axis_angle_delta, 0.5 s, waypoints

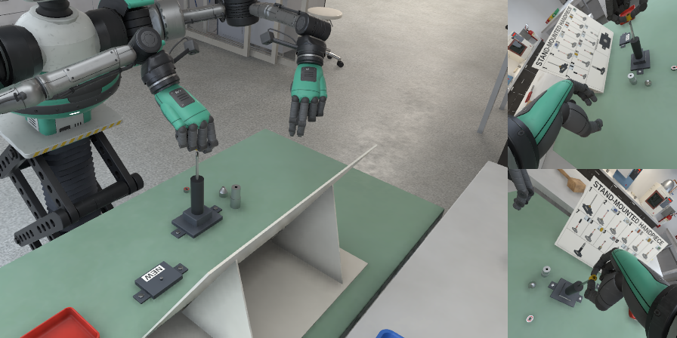R 502 12 182, 3 7 -100, 100 0 3, 1, tips 18 34 106, 18 57 108, 7 43 67, -10 41 59, -21 41 54. L 566 263 173, 1 -1 -100, -58 82 -2, 38, tips 15 -20 124, 24 -73 125, 6 -73 125, -9 -40 66, -21 -39 60. Base. Camera 1066 -528 656, -51 66 -55, 76 64 6

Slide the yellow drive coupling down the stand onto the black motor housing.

right position: 0.0 -0.1 -1.8; gripper: 0.0; thumb: 0.0 0.3 -0.1; index: 0.1 -0.4 -0.2; middle: 0.0 0.0 0.0; ring: 0.0 0.0 0.0; little: 0.0 0.0 0.0
left position: 0.0 0.0 0.0; thumb: 0.0 0.0 0.0; index: 0.0 0.0 0.0; middle: 0.0 0.0 0.0; ring: 0.0 0.0 0.0; little: 0.0 -0.1 -0.1
base: 0.0 0.0 0.0
